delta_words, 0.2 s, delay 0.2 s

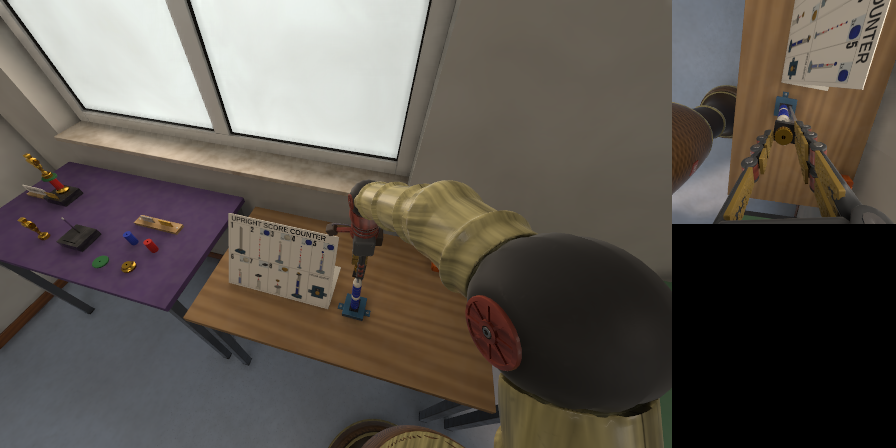R 70 681 412, 0 100 0, 5 0 100, 35. Camera 995, 0 76 64, 100 0 0

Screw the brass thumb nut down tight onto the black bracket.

R right 0 ccw 52
